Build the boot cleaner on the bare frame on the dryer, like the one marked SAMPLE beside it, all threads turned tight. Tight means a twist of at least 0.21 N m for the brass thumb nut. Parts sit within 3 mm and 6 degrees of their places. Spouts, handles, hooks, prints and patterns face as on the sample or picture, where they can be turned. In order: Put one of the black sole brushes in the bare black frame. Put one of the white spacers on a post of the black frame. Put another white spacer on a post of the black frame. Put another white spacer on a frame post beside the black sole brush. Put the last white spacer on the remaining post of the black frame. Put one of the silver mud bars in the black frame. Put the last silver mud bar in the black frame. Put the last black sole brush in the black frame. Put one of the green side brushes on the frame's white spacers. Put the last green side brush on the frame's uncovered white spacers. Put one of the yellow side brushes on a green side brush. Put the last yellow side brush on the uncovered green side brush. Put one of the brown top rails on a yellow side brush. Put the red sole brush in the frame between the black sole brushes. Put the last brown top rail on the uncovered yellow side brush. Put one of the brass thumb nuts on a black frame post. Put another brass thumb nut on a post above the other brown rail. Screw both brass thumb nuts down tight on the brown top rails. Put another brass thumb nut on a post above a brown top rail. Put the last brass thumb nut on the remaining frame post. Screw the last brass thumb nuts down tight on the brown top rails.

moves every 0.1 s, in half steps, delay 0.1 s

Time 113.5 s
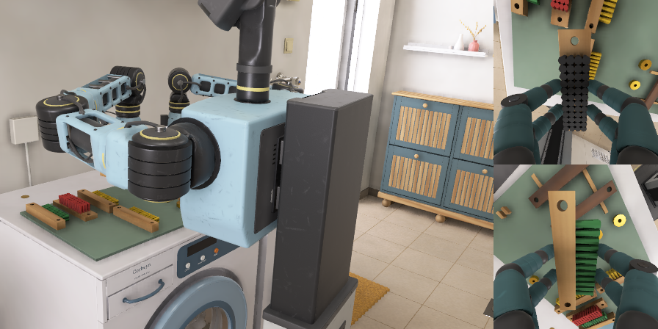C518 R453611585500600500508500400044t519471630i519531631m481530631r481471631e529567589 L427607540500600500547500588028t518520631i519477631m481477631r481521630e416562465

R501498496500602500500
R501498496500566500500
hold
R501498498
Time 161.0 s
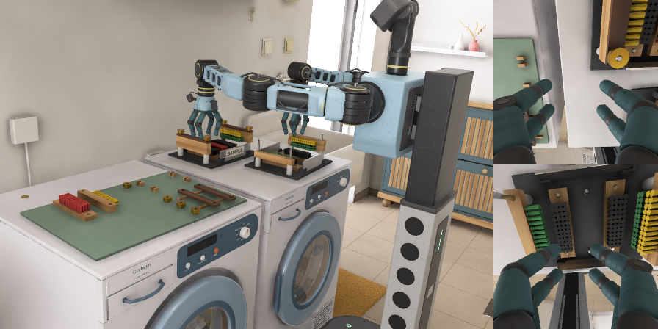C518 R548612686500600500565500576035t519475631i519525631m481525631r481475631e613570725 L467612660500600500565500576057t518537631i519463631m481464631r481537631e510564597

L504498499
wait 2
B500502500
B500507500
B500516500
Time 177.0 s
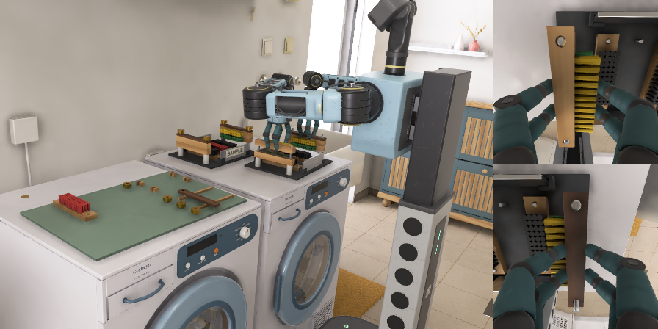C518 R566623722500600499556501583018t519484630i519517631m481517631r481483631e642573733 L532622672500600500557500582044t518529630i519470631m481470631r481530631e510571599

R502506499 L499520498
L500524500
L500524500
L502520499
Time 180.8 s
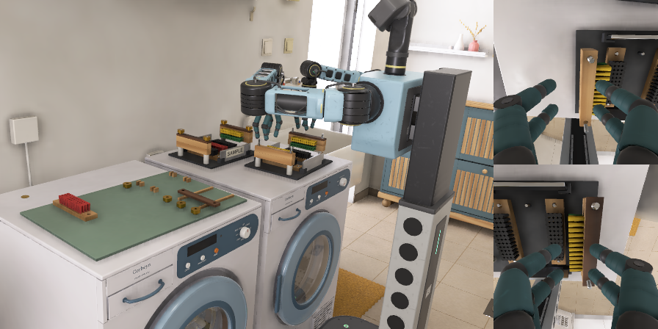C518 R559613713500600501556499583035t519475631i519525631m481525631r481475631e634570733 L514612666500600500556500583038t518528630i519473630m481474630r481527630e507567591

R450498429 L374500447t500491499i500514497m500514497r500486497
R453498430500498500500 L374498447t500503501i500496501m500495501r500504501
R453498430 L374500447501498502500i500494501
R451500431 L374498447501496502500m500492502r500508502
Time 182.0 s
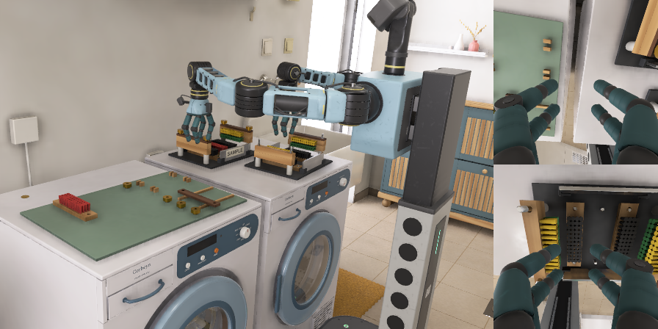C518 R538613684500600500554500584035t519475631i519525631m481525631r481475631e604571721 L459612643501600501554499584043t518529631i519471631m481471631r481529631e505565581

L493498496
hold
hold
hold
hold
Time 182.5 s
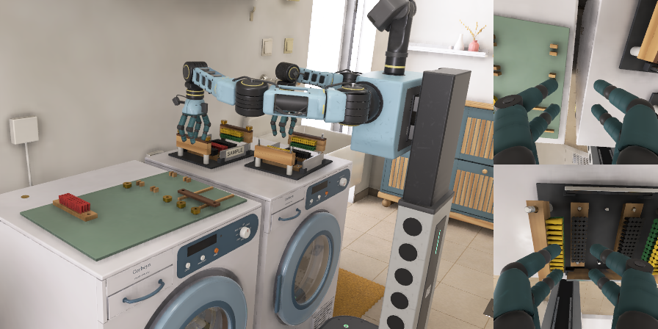C518 R537613683500600500554499584035t519475631i519525631m481525631r481475631e603571720 L459612643500600501554499584043t518529631i519471631m481471631r481529631e505565581

hold
L504498501
R505500503 L507498502
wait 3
R502498499
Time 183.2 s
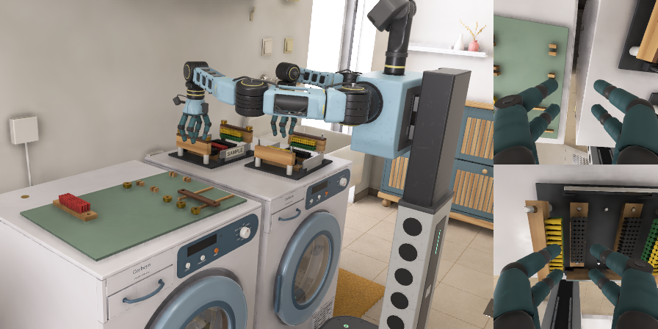C518 R538613684500600500554499584035t519475631i519525631m481525631r481475631e604571720 L459612644500600501554499584043t518529631i519471631m481471631r481529631e505565581

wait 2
B500503500
B499509499
B499517497
B498524496
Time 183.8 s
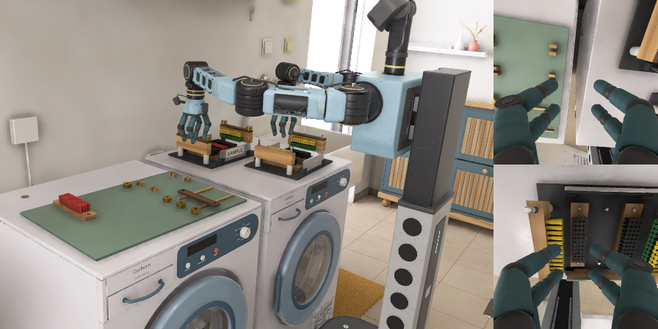C518 R537613683500600500554500584035t519475631i519525631m481525631r481475631e602571717 L459612643500600500554500584043t518529631i519471631m481471631r481529631e503565579

B498531496
B497537495
B497543494
B496548493
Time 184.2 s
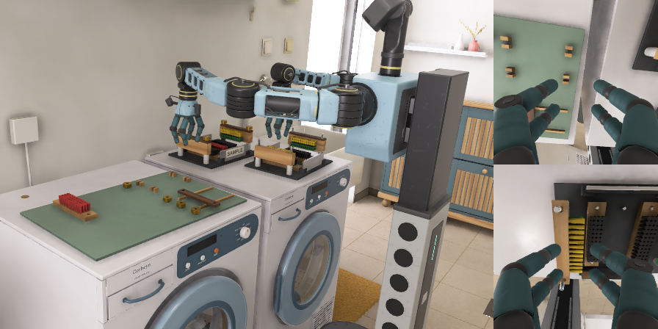C518 R529613670500600500556500583035t519475631i519525631m481525631r481475631e596571705 L450612632500600500555500583043t518529631i519471631m481471631r481529631e494565569

B496553493
B495558492
B495562491
B495565491
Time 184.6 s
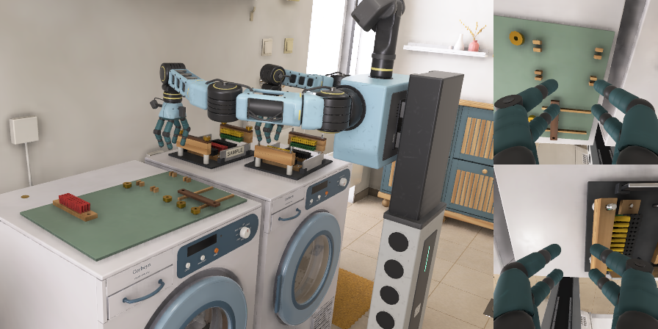C518 R518613653500600500557500582035t519475631i519525631m481525631r481475631e585571686 L438612616500600501557500582043t518529631i519471631m481471631r481529631e481565552

B496567491
B495569490
B495569490
B495569490
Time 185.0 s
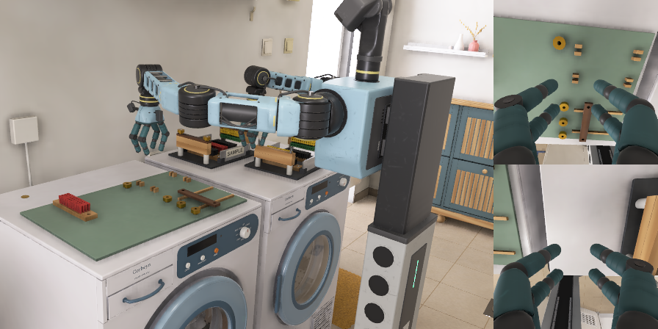C518 R505613635500600500559499580035t519475631i519525631m481525631r481475631e572571664 L424612600500600501559500581043t518529631i519471631m481471631r481529631e464565532

B495569491
B495568490
B495565491
B496561491
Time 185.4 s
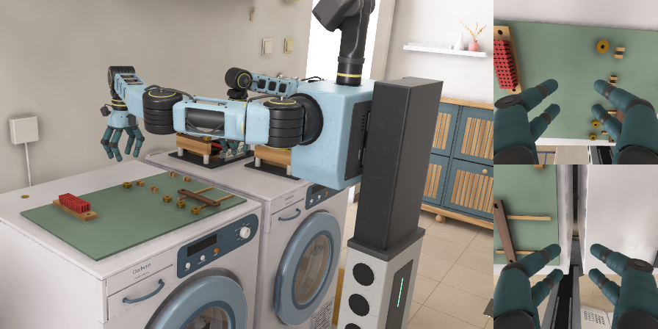C518 R490613614500600501562499579035t519475631i519525631m481525631r481475631e558571642 L409612581500600501561499579043t518529631i519471631m481471631r481529631e446565513

B496558492
B496554492
B496549493
B497543494
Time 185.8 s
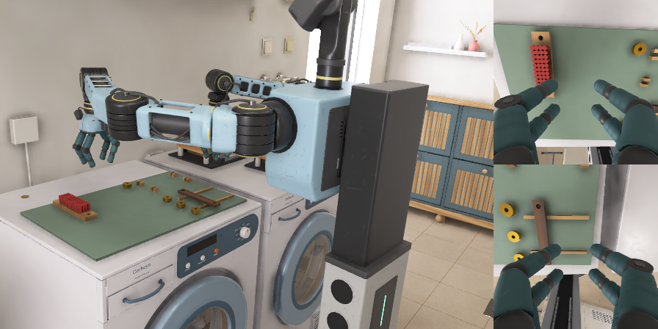C518 R478613597501600500563499577035t519475631i519525631m481525631r481475631e546571624 L395612567500600501563499578043t518529631i519471631m481471631r481529631e432565498

B497537495
B497530496
B498523497
B499516498
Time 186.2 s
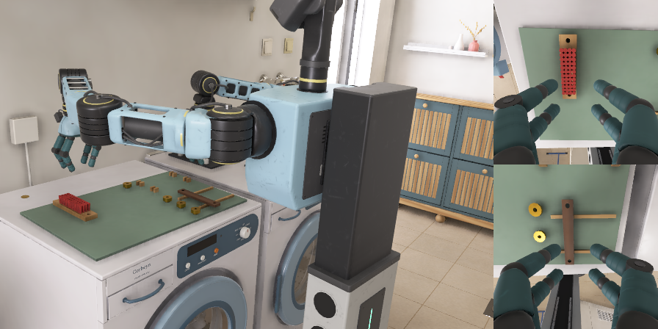C518 R469613586501600501565499576035t519475631i519525631m481525631r481475631e539571614 L386612557500600501564499577043t518529631i519471631m481471631r481529631e423565490

B499509498
hold
hold
hold
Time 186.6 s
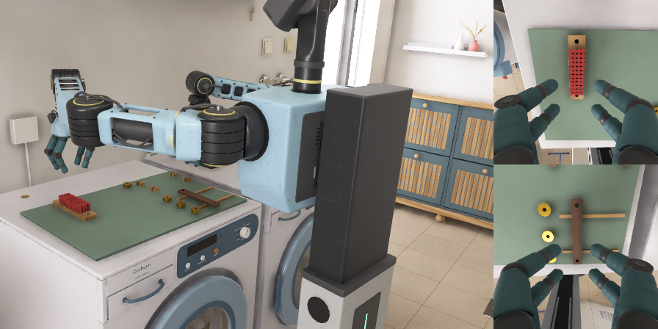C518 R468613585500600500565499576035t519475631i519525631m481525631r481475631e538571612 L385612556500600501564499577043t518529631i519471631m481471631r481529631e422565488

hold
hold
hold
hold
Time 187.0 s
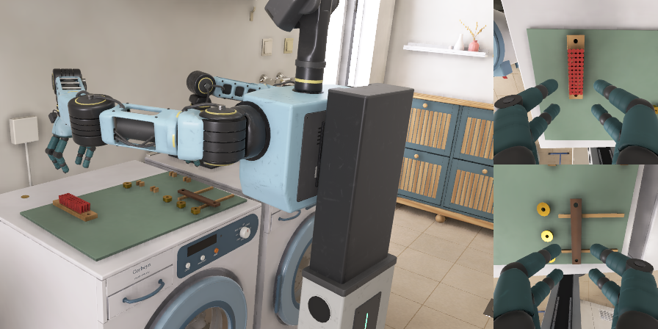C518 R468613585500600500565499576035t519475631i519525631m481525631r481475631e538571612 L385612556500600501564499577043t518529631i519471631m481471631r481529631e422565488

hold
R505514503 L504512501
R506532505 L506532500500498500500
R506562505 L506562500
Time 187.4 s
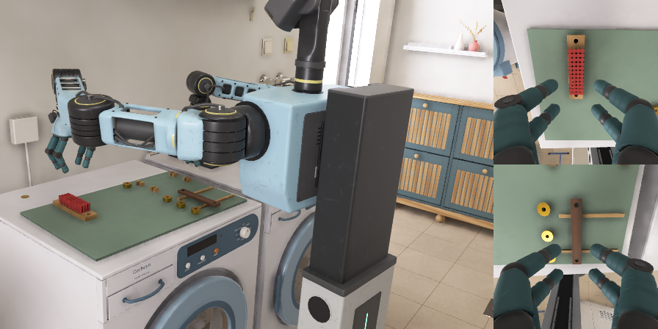C518 R468615585500600500565499576035t519475631i519525631m481525631r481475631e539572612 L385614556500600501564499577043t518529631i519471631m481471631r481529631e422565488

R505582503499498502500 L504584499
R502580501 L502582499
R504564499 L502568499
R504536499 L504540499
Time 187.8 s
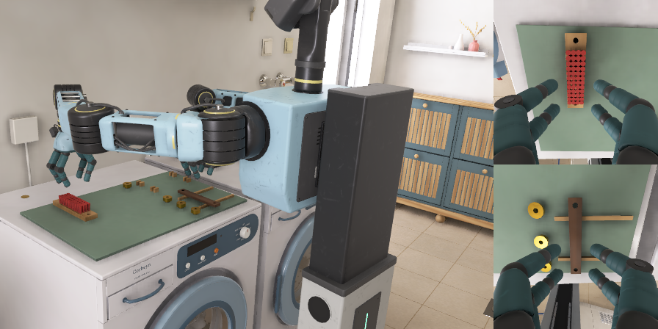C518 R468626586500600500564500577035t519475631i519525631m481525631r481475631e540577612 L385625556500600500564500577043t518529631i519471631m481471631r481529631e422571488

R504516499
hold
hold
hold
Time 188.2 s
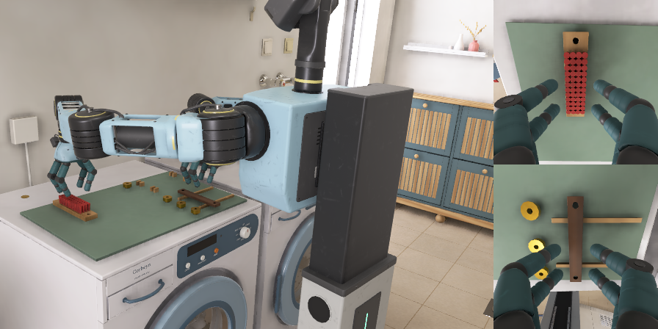C518 R468629586499600500564500577035t519475631i519525631m481525631r481475631e541578612 L385629556500600501564499577043t518529631i519471631m481471631r481529631e422572488

R500506500500502500500 L502504499
R499514498 L502512499
R501530498 L502528499
R502544499 L504540499
R502554499 L504542499
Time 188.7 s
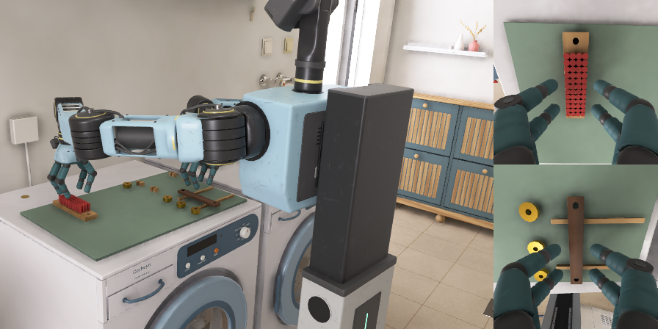C518 R468632585500600500565500576035t519475631i519525631m481525631r481475631e540580612 L385632556500600501564499577043t518529631i519471631m481471631r481529631e422573489

R502556499 L503536497
R504548499 L501522498
R502534499
hold
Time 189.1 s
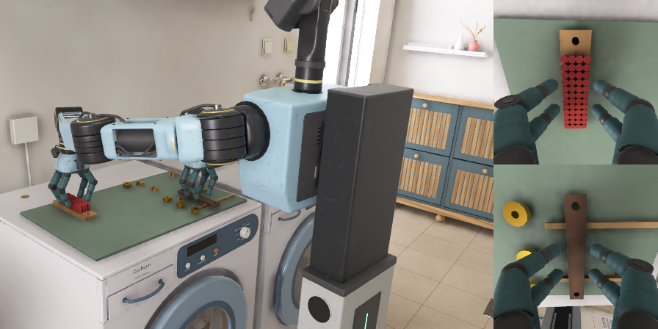C518 R468641586500600500565500576035t519475631i519525631m481525631r481475631e541583611 L385638556500600501564499577043t518529631i519471631m481471631r481529631e423575489

R502508499
hold
Rt500505500i500496500m500496500r500504500 Lt500495500i500504500m500505500r500495500
hold
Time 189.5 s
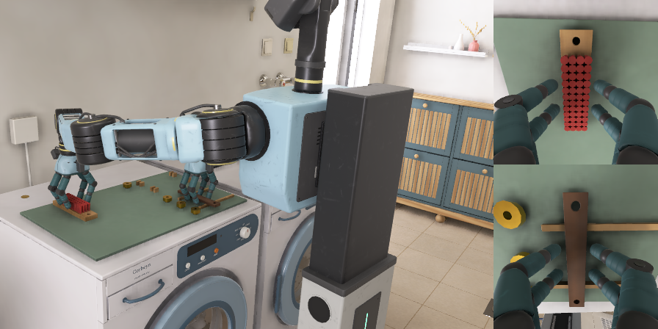C518 R468642586500600500565500576035t519475631i519525631m481525631r481475631e541583611 L385638556500600501564499577043t518529631i519471631m481471631r481529631e423575489

Rt500505500m500496500r500504500 Lt500495500i500504500m500505500r500495500
Rt500505500i500496500m500496500r500504500 Lt500495500i500504500m500505500r500495500
Rt500505500i500496500m500496500r500504500 Lt500495500i500504500m500505500r500495500
Rt500505500i500496500m500496500r500504500 Lt501500500i500504500m500501500r500499500
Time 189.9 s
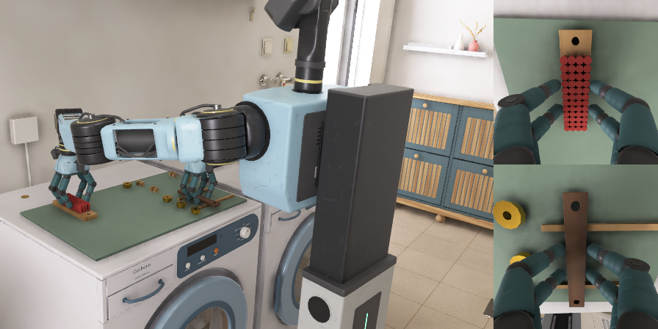C518 R468642586500600500565500576023t519481631i519521631m481520631r481480631e541583611 L385638556500600501564499577032t518523631i519475631m481476631r481524631e423575489

Rt500499500i500501500m500496500r500504500 Lt500496499i500507499m500508498r500492498
Rt500504499i500495499m500495499r500505499 Lt500488496i500519494m500520493r500480493
Rt500512495i500482493m500483493r500516493 Lt500479492i500529488m500531486r500469486
Rt500520492i500471487m500472487r500527487 Lt500479491i500530486m500532485r500468485
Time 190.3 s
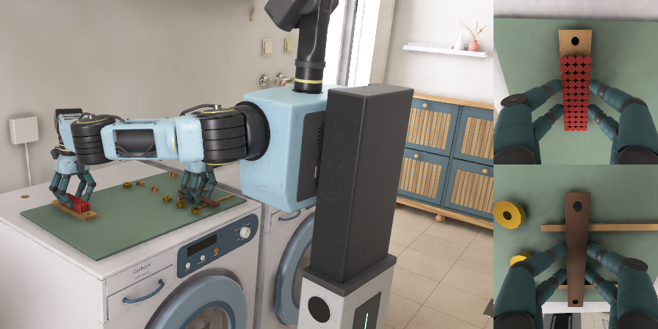C518 R468642586500600500565500576019t519484631i519519631m481518631r481483630e541583611 L385638556500600501564499577028t519521630i519477631m481478631r481522631e423575489

Rt500521490i500469484m500469484r500530484 L504498499i500530486
Rm500470484r500528485
Rr500528485
Rt500519491
hold
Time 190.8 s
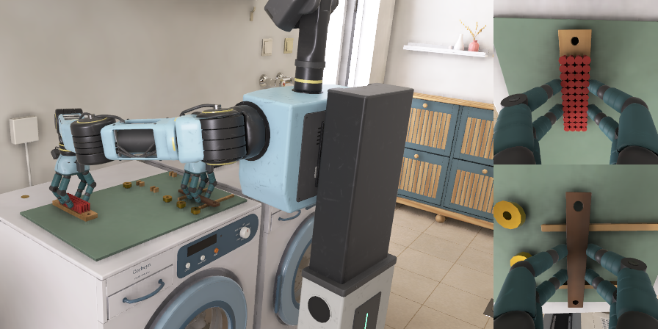C518 R468642586500600500565500576018t519485630i519519631m481517631r481484630e541583611 L385638556500600501564499577028t519521630i519477631m481478631r481521631e423575489

hold
R502484499 L502484499
R502466499 L502466499
R502436499 L504434499
R504410501 L508408500
R512392507 L523388506
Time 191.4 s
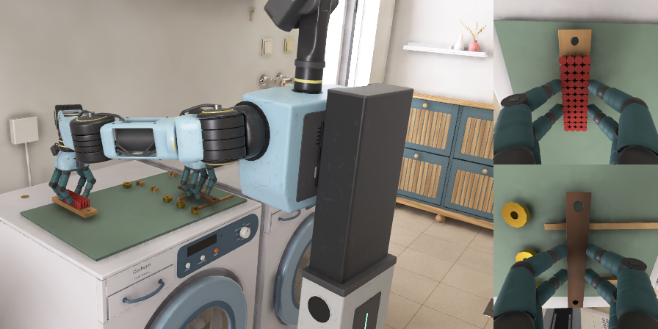C518 R468637586500600500565500576018t519485630i519519631m481517631r481484630e541580612 L385632556500600501564499577028t519521630i519477631m481478631r481521631e422572488

R524386518 L544384514
R538394531 L570390528
R550408544 L594404538
R559434554 L615430546500502500500
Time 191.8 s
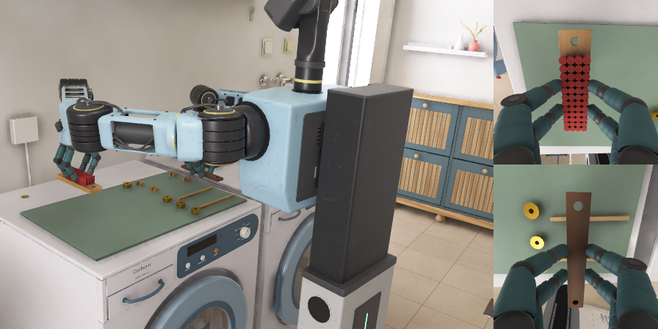C518 R472617590499600500565501576018t519485630i519519631m481517631r481484630e545573615 L394613560500600501564499577028t519521630i519477631m481478631r481521631e422566488

R565460558499502498500 L627454551
R568480562 L634476555
R570492563 L636488554499502498500
R570498563 L639496556
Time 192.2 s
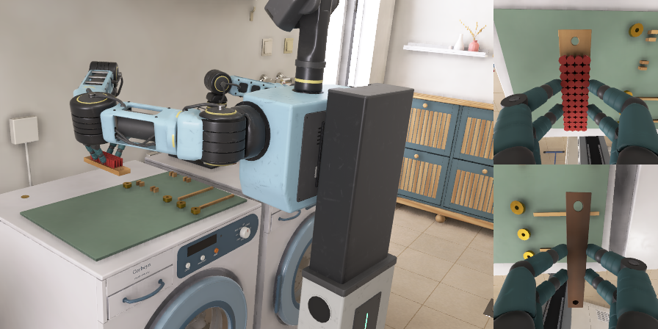C518 R481612598499600500565501576018t519485630i519519631m481517631r481484630e556571619 L411607567499600501564500577028t519521630i519477631m481478631r481521631e423564492

R570498561 L638498554499502498500
R570498561 L636500554
R570498561 L636500553500502500500
R570500561 L634500553
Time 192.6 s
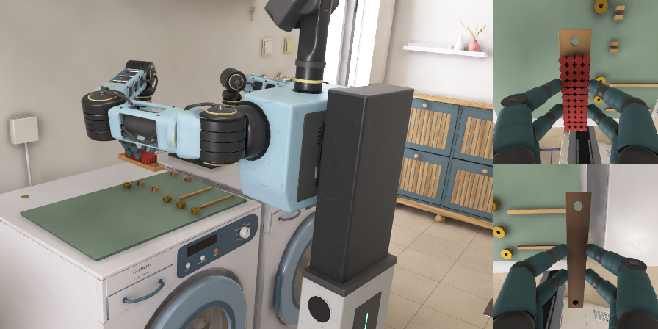C518 R494612610499600500565501576018t519485630i519519631m481517631r481484630e569571621 L436607578500600500565500576028t519521630i519477631m481478631r481521631e428564502

R567500560 L636498553
R567500560500502500500 L634498553502502499500
R567498560 L634498553t500481493i500531485m500532484
R567498560 L631498552
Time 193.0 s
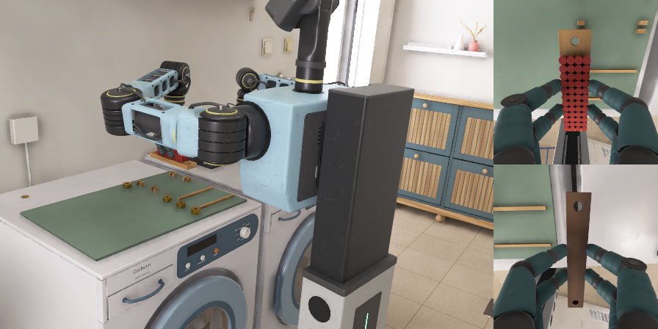C518 R503612619499600499566501575018t519485630i519519631m481517631r481484630e580570620 L455607586499600500566500575028t519521630i519477631m481478631r481521631e436564514

R564498557 L628498548499502498500
R553498547 L607498540
R540498532 L579498529
R524498518 L546498514
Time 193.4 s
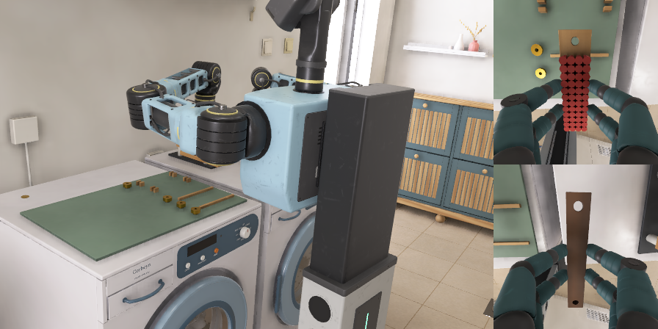C518 R513612628499600499566501575018t519485630i519519631m481517631r481484630e589569618 L474607594500600500566500575028t519521630i519477631m481478631r481522631e447563524

R510498505
L506498498502500499500
hold
R499498498502502499500
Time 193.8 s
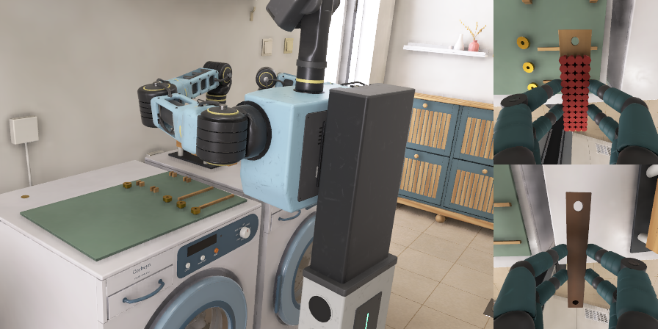C518 R515612630499600499566501575018t519485630i519519631m481517631r481484630e590569618 L478607595500600500566500575028t519521630i519477631m481478631r481522631e449563525

hold
hold
hold
hold
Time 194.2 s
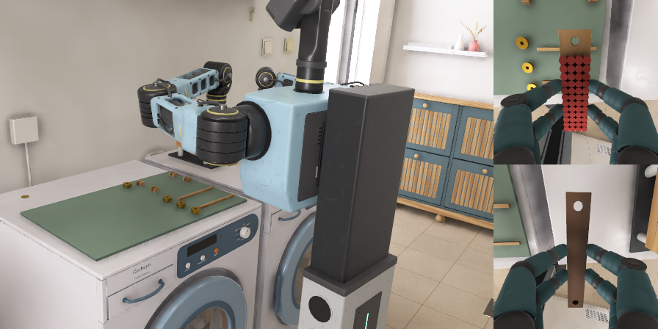C518 R515612630500600500567500574018t519485630i519519631m481517631r481484630e590569618 L478607595500600500567500575028t519521630i519477631m481478631r481522631e449563525

L499500496
R498498494 L496500495
hold
L496498495
hold
R499498496
